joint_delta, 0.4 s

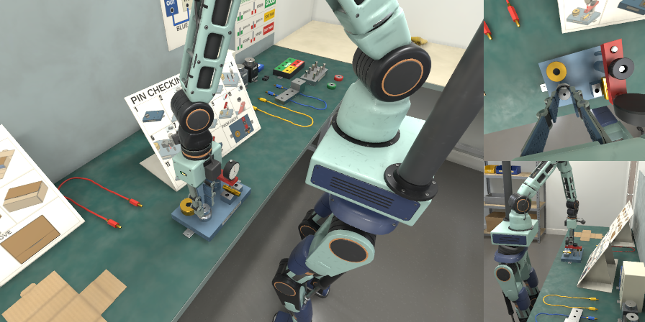R joints -35 37 8 125 -16 18 60, 316 260 75, 1 0 -100, -5 -100 0, 27. Torso joints 436. Base. Camera 14 589 636, 37 -63 -68, -86 -51 1

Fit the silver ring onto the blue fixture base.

R499506498497499497500492 B500500500
